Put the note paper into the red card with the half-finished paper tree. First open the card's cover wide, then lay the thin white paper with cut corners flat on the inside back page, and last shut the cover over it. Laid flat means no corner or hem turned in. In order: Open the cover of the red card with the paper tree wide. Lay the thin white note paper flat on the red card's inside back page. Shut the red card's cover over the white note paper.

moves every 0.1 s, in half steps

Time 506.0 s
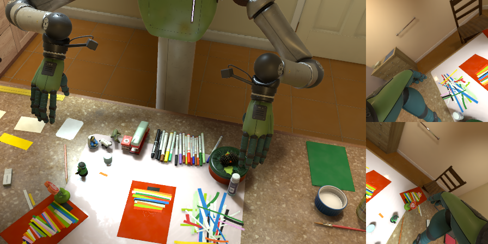C545 R427695450500600501481501402096t515488623i521606624m504606625r487607622l472604602e380674537 L558694418499600500519500598096t515512623i521394624m504394625r487393622l472396602e618687494

hold
Lm500502500
Li498500500m500519499r500511501l500502501
Li496500500m500544485r500542494l502524507
Li495500500m501556462r502564467l506554496
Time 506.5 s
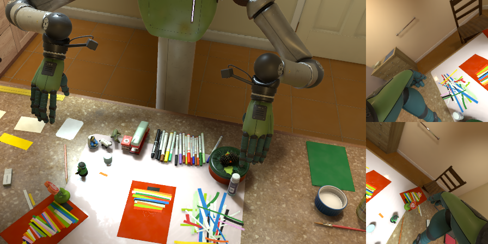C545 R427695450500600501481501402096t515488623i521606624m504606625r487607622l472604602e380674537 L558694418499600500519500598087t515512623i518395624m504426619r487420621l473409608e618687494

Li496500500m502543456r503553448l507562468
Lm502520467r502526452l504540454
Lm501505486l502514464
Lm501502493r500500492
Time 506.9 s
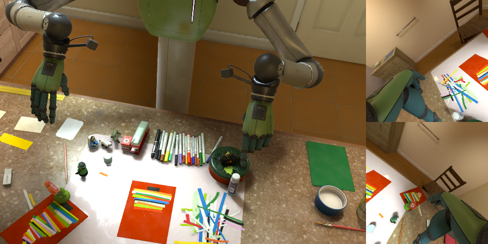C545 R427695450500600501481501402096t515488623i521606624m504606625r487607622l472604602e380674537 L558694418499600500519500598071t515512623i515395624m506457579r490460568l478462565e618687494

Lm500500495l501500497
Rm500498500 Lr500499499l501500498
Ri498500500m500481499r500489501l500498501 Ll501500498
Ri496500500m500456485r500458494l502476507
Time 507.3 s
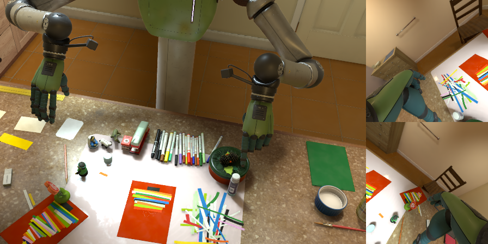C545 R427695450500600501481501402096t515488623i520606624m504596625r487601622l472603603e380674537 L558694418499600500519500598072t515512623i515395624m506456574r490460566l479462562e618687494

Ri495500500m502444462r502436467l506446496 Ll500500498
Ri496500500m502457456r503447447l507438468
Rm502480467r502475452l504460454
Rl502486464 Ll500499499
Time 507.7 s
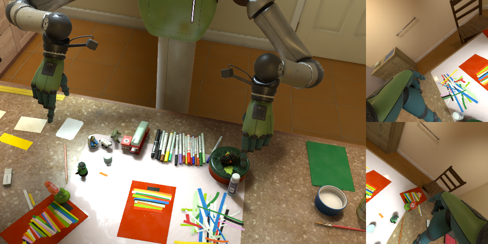C545 R427695450500600501481501402072t515488623i516605624m506544580r490540571l478538570e380674537 L558694418499600500519500598072t515512623i515395624m506456574r490460566l479462561e618687494

Rm500498493r500500493
Ri500497501m500500495r500500497l501501493 Li500503501
R506506498t500506501i500489501 L494506502t500494501i500511501
R515518497500498497500t500511502i500484500 L486518505501504502500t500489501i500516499
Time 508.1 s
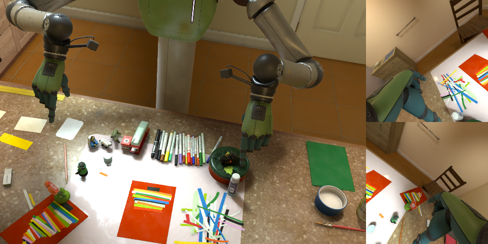C545 R428696450500600501481501402065t515491624i515598625m506543574r490540566l479539560e380674537 L557695419499600500520500598065t515509624i515402625m506456574r490460566l478461560e618687494

R531536495501496494500t500512501i500486496 L474536508502508503500t500488501i500514496
R547552491501496494500t500511500i500488489 L459552512504510502500t500489500i500512489
R558564488501494494500t500510494i501488484 L450562516505512504500t500490494i501512484
R560566487501494492500t500511487i501489487 L447566515505512504500t500488486i501511487
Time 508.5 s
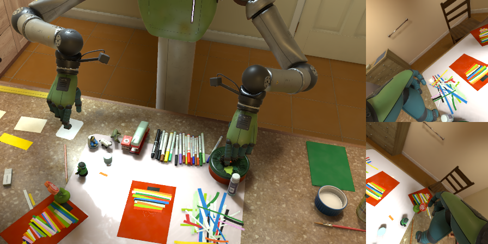C545 R438708448504600502485503401040t515506622i516579612m506544574r490540566l479539559e384680534 L548707421497600503527498596040t515494622i516421612m506456574r490460566l478461560e615692496

R559566490501494492500t501512483i501490493 L448566517503512505500t501488483i501510493
R558566488501494492500t500510487i500495498 L446568516503512505500t501490487i500503498
R558566488501494492500t501511493i500496500 L447568515505512504500t501489494i500505500
R560568487501494492500t499502500i500497499 L448568517505512504500t499498500i500503499r500500499l501500499
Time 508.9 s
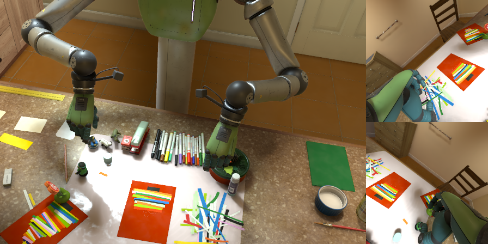C545 R450720445510599504489505401025t516518607i517572608m506544574r490540566l479539559e391689531 L537720425495600507535496594025t517482607i517427608m506456574r490460566l478461560e610699498

R560566487500494493500t501507498i502490497m500500498r500500498l500500498 L448566517505512507500t500492498i502510497m500500497r500500497l501500498
R561566489500494493500t500503499i500499500m501500500r500500501l500499500e534532489 L447568518505512507500t500498499i500501500m500500501r500501500l501500500
R558566488501496492500m500500501r500500501 L452568515503512505500t501497499m500500501r500500501
R558568488501496492500t500499500i499502501m500500501l500500501 L458568513504510502500t500501500i499498501l500500501
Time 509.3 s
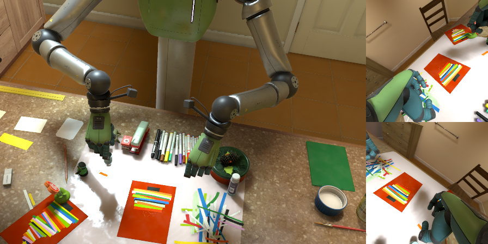C545 R464737443516599506494507400018t516523606i517569608m506543574r490540566l478539559e399696528 L525736429492599511545494589018t517477606i517431607m506457574r490460566l479461560e604705500

R554566489500494493500t501500500i500502500 L470562509502506503500t501499500i500499500
R546566489499494496500 L480554507501506502500t500499500
R534560489499498496500t500501500i500501500 L488550504
R522554489 L491548501
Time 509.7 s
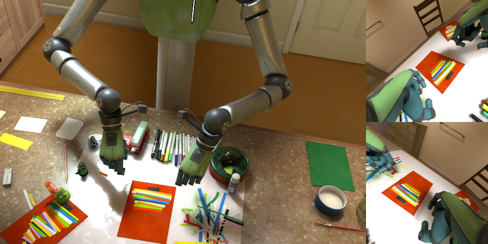C545 R473750440520598506497507400019t517523606i517570607m506544574r490540566l478539559e408703527 L521748430492599513548493588017t517476606i517430607m506456575r490460566l479461560e600709502

R513550494500498497500 L496548501501500502500
R511550492 L498552501
R507546493 L500548500
R505540494e512506496 L500540500
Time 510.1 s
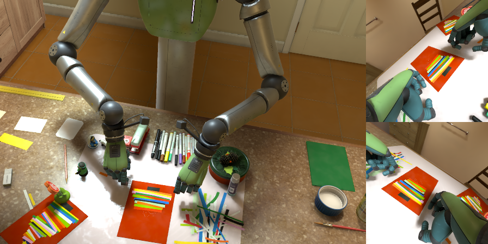C545 R476761439521598507498507400018t517523606i517570607m506544574r490540566l478539559e412706527 L520759430491599513548493587017t517476606i517430607m506456575r490460566l479461560e598711505

R501524494 L501524502
L501510502
R500502500
hold
hold
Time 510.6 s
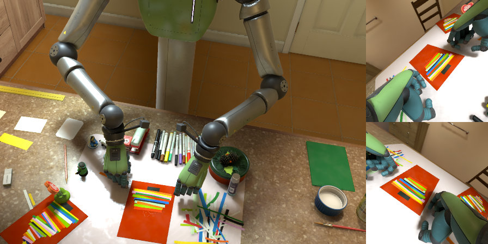C545 R476763438521598507498507400018t517523606i517570607m506544574r490540566l478539559e413706526 L520761430491599513548493587017t517476606i517430607m506456575r490460566l479461560e598712505

R501508502 L496508501
R502522503 L491522504
R501526502 L491526504
R500520500 L497518502
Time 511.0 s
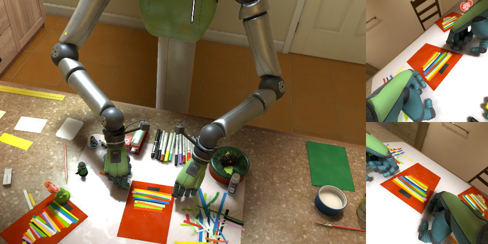C545 R476767438521598507498507400018t517523606i517570607m506544574r490540566l478539559e414707527 L519765431491599513548493587017t517476606i517430607m506456575r490460566l479461560e597713506

R500514500 L500512500
R501512502 L500508500
L500506500
R501510504i499502502
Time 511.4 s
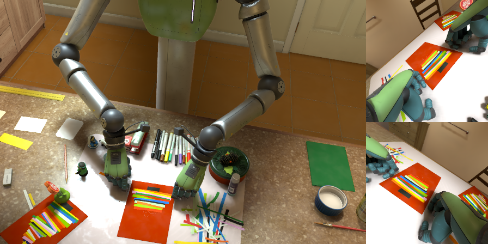C545 R476767438521598506498506400018t517523606i517569606m506543574r490540566l478539559e414708527 L519766431491599513548493587017t517476606i517431607m506456575r490460566l479461560e596714507

Ri499502503 Li500499501
L500502500
Ri499503503
R502510503i499503503 Li499499501
R504506502504500502500 L496502501
R507504503i499504504 L493502500499500498500
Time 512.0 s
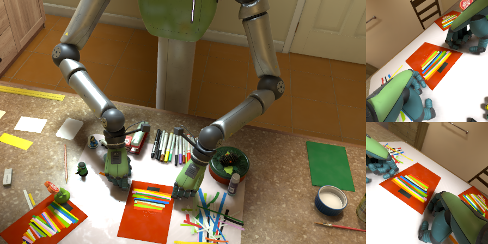C545 R476767438520598506498506400018t517523606i517569607m506543574r490540566l478539559e415708527 L518766431491599513548493588017t517476606i517430607m506456575r490460566l479461560e596714507

R510504500 L493502500
R508504501 L494502502i499498502
R508504501 L496502501
R508504501 L496502501
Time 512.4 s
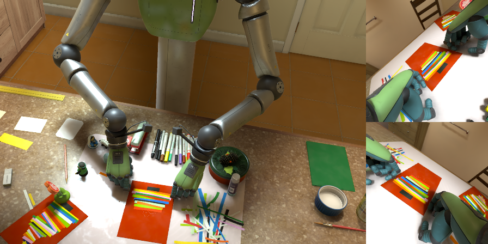C545 R477767438520598506498507400018t517523606i517570609m506543574r490540566l478539559e415708526 L518766431492599512548493588017t517476606i517431608m506456575r490460566l479461560e595714507

hold
Ri499503501
hold
Li499497501
R506502501
R506500501
R506494501
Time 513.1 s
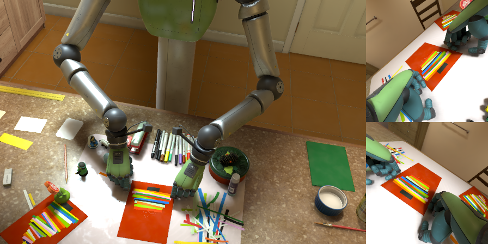C545 R477767438520598507497507400019t517523606i517571609m506543574r490540566l478539559e415708526 L518766431492599512547493588017t517476606i517431607m506456575r490460566l479461560e595714507

R506488501i500502501 Li499497501
R506480498497500500500i500501500
R507474500490500500500i500500499 Li499496502
R510468500483502500500
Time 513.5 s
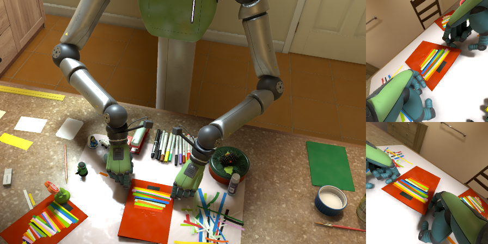C545 R478763438520598504497504400020t517523606i516572609m506543574r490540566l478539559e415708527 L518766431492599512547493588017t517476606i517431607m506456575r490460566l479461560e595714507

R514462502477504499500i500499499
R518458502474504498500i500499499
R523456501473504500500i500498500
R520468501478504501500 Li499496502
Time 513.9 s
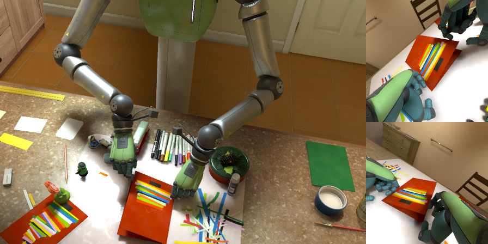C545 R481753437519597483493484402019t517523606i517571607m506543574r490540566l478539559e414711532 L518766431492599512547493588017t517476606i517430608m506456575r490460566l479461560e595714507

R512486499
Ri500499500
Li499495502
hold
R510492500493500500500 L496502501503498505500
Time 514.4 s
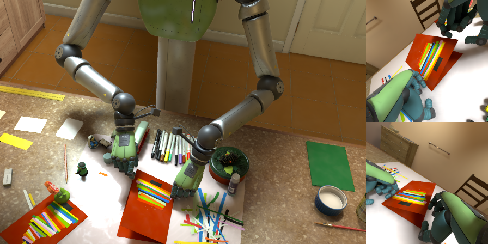C545 R482752437519596480492481402018t517524606i517570607m506543574r490540566l478539559e415712533 L518766431492599512547493588017t517476606i517430608m506456575r490460566l479461560e595714507

R522476499481502501500e510510507 L494502502506492513500
R533466499474504501500 L494502502510488517500
R538464498473506500500 L494502502511486519500i499495501
R539466497480504499500i500500501 L491502501509486520500
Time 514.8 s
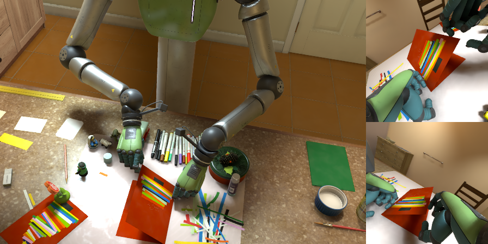C545 R487745436517591463489465407018t516524606i517570607m506543574r490540566l478539559e419715536 L517766432479596517541493591018t517476606i517430608m506456575r490460566l479461560e596715509

R541468496 L491502501508488519500
R545470495497498500500 L494502502511488519500
R547472494500496500500i500500501 L494502502511486519500i499497502
R549476493502494499500e525496473 L494502502509488516500
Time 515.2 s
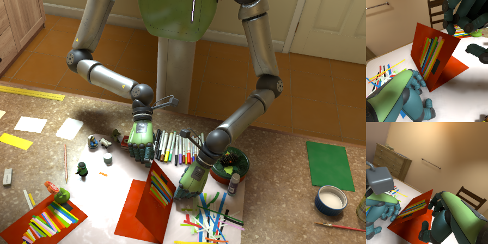C545 R494739435518590459489461409018t516524606i517570607m506543574r490540566l478539559e425717533 L516766432467592520533492594018t517476606i517428608m506456575r490460566l479461560e596717512

R551482493501494494500e524496475 L494502502506492513500
R547486494499494491500 L497502502505496507500i499499501
R547488494499496488500 L500502500502498503500i500499501
R540496494499496488500 L508498494
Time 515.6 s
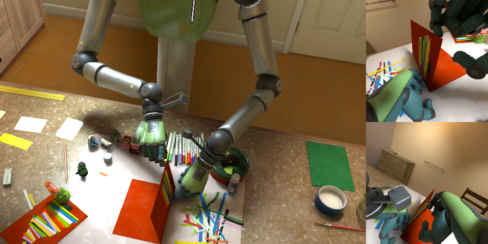C545 R506735433525588460491461408018t517524606i517570608m506543574r490540566l478539559e431717529 L516766432458588521529491595019t517476606i516428608m506456575r490460566l479461560e596717513

R531500495499496491500 L521488485500498503500i500500501
R522500497500498493500 L530470469498494504500i500501500
R519500496498498494500 L529452455497492507500i500502499
R518502497499498496500 L526442447496490508500
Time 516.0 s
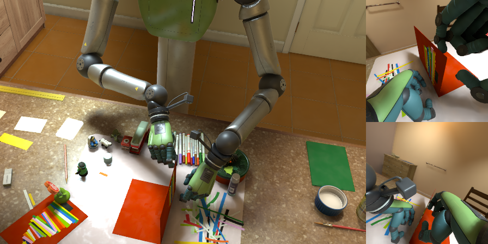C545 R512735432531586460490461408018t517524606i517570608m506543574r490540566l478539559e435717528 L521760426455587518525493596018t517476606i517428609m506456575r490460566l479461560e599715511

R519502499501498494500 L522440445496488508500
R523500498500498493500 L516438447494488509500i500501499
R524502495499498491500e511500495 L512440448494490509500
R528504495499496491500 L508450455496492508500
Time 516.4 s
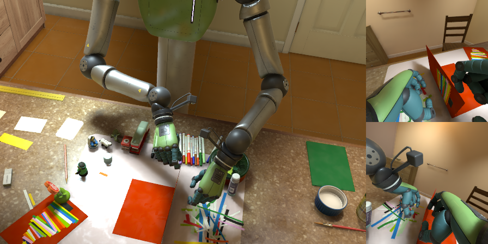C545 R517735431535585460490461408018t517524606i517570608m506543574r490540566l478539559e437718528 L525746414448585511518498598018t517476606i517430608m506456575r490460566l479461560e599712506

R531506495500496490500 L503462466498492504500
R532506497500498490500 L502476479
R528506498500500493500 L504494492498498501500
R528508498 L510506497500500503500
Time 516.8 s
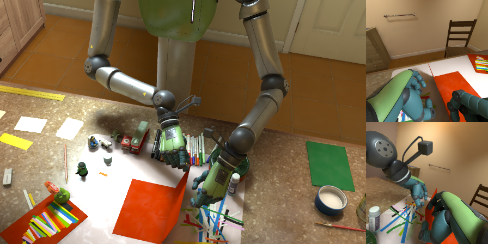C545 R524736431542582461489462408018t517524606i517570608m506543574r490540566l478539559e442719527 L525741409446584508514500599018t517476606i517430607m506456575r490460566l479461560e598711503

R529510496 L519514499501500504500
R529512496 L525516497501500504500
R528512498 L528518498501500504500
R511506502 L525516497
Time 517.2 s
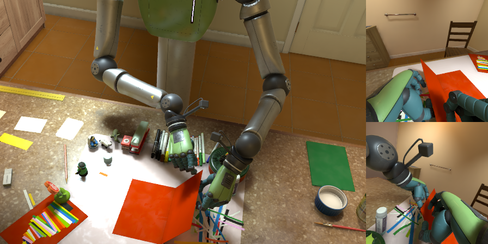C545 R530738430542582461489462408018t517524606i517570608m506543574r490540566l478539559e448719527 L530744408443582509514499599018t517476606i517430607m506456575r490460566l479461560e600711505

R486502508 L519516496500500503500
R454496515e453502513 L513514498500500503500
R430492525e428500524 L516516498
R417490534e417498532 L518518497500500503500
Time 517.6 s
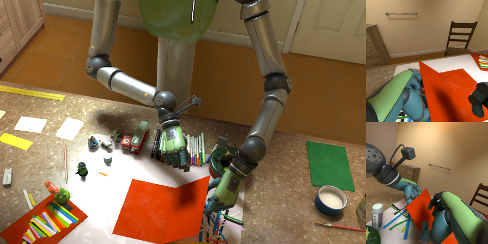C545 R524738432542582461489462408018t517524606i517570608m506543574r490540566l478539559e440720530 L533747408442581508514500599018t517476606i517430607m506456575r490460566l479461560e601711506

R410492542504500502500 L522522497501500504500
R410492549508502504500 L522528497502500506500
R412492555510502507500 L522530497
R415494560512502511500e422480538 L520534498501500504500
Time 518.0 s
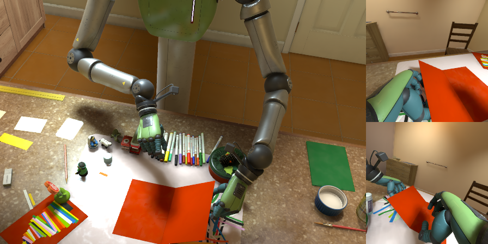C545 R503736444539585464489466407018t517524606i517570608m506543574r490540566l478539559e422718539 L539753407439579509514500599018t517476606i517430607m506456575r490460566l479461560e602711506

R417496563514504512500e422474538 L519536499501500504500
R419496565515504511500e426470540 L516532498501500504500
R420496567515504511500e427466542 L513528498501500504500
R419496565515504511500 L509522499
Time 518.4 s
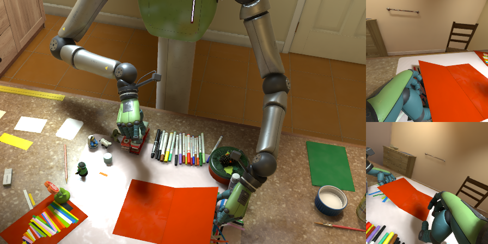C545 R484735459530591472489475404018t517524606i517570608m506543574r490540566l478539559e405712548 L542760407436577510514500599018t517476606i517430607m506456575r490460566l479461560e600712507

R419496565515504511500 L504516499
R417496566516502513500 L503510500
R419496565516502513500
R419496565515504511500
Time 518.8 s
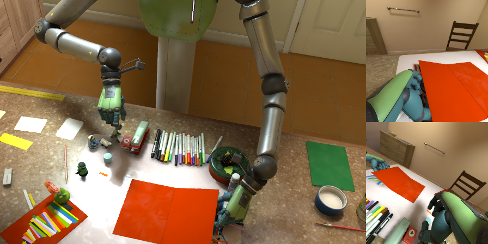C545 R466734473522596482488485402018t517524606i517570608m506543574r490540566l478539559e391702559 L543763407436576510514499599018t517476606i517430607m506456575r490460566l479461560e599712507

R417496566514504512500e435426551
R420496567515504511500
R419496565515504511500
R419498565515504511500
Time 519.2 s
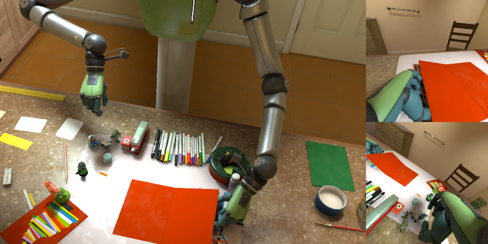C545 R450733486514599491486493401018t517524606i517570608m506543574r490540566l478539559e378684570 L543763407436576510514499599018t517476606i517430607m506456575r490460566l479461560e599712507

R417498566515502511500
R423504561514502512500
R432516553512502511500
R444528539510502507500
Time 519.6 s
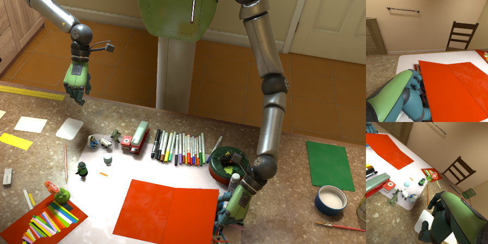C545 R431735502505600502484502401018t517524606i517570608m506543574r490540566l478539559e370662580 L543762407436576510514499599018t517476606i517430607m506456575r490460566l479461560e599712507

R458536530506502505500
R469544522504502502500
R474550516504502502500
R480558509
